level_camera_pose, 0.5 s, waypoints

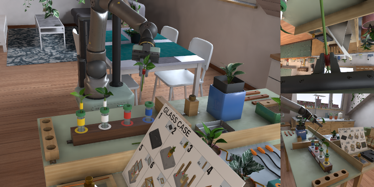R 29 412 1124, -8 56 -82, 100 7 -5, 12. Camera 711, 2 41 91, 100 -4 0
R507603531492556418600507495012

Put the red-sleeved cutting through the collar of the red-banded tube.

R493603540484503401599502484012
